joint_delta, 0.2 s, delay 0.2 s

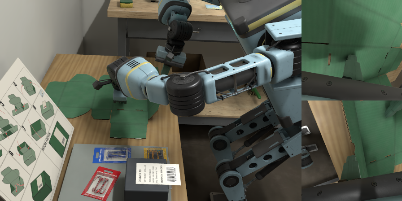R joints 139 16 -114 123 78 -70 18, 414 -37 793, 25 0 -97, 97 0 25, 0. L joints 112 28 -93 83 -82 57 -130, 572 48 735, 1 -47 -88, -1 -88 47, 0. Torso joints 305. Base. Camera 496 1166 1450, -3 -84 -54, -100 0 5

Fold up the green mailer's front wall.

R485506499386542521373500 L487489492481495494491500 B500500500
